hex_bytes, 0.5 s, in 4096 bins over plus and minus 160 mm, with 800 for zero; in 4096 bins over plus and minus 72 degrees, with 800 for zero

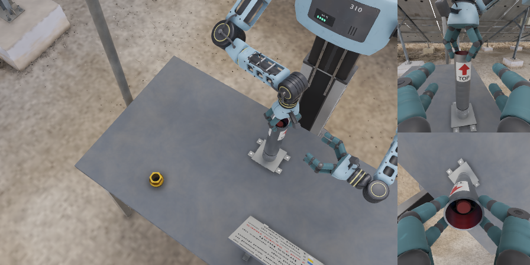R 250 1175 635, 0 100 0, -95 0 -30, 42, tips 19 -29 130, 19 29 131, -19 30 131, -19 -29 131. L 362 1172 531, -72 0 69, 69 0 72, 85, tips 18 50 131, 19 -51 131, -19 -51 131, -19 50 131. Base. Camera 1477, -3 89 45, 100 3 0

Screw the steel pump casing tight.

8018048037FB800C6DC1F8008008008008008008008008008008008008007FE8048008008003DA800800800800800800800800800800800800800800800
